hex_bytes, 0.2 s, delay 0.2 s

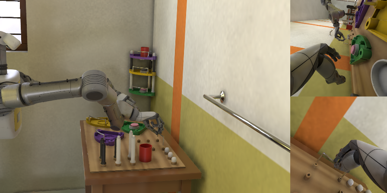R 84 577 1772, 49 87 10, 85 -50 17, 1, tips 17 42 134, 26 59 135, 7 59 135, -11 45 62. L -41 574 2134, 80 58 -16, -13 43 89, 64, tips 12 -11 134, 26 -91 136, 7 -90 136, -11 -43 72. Base. Camera 663, 1 22 98, 100 -3 0

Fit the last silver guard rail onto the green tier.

9D27AC6D380083B79EFFF80080080080080080080080080080080D7F5800800800800800800629800800800800800800800800800800800800800800800
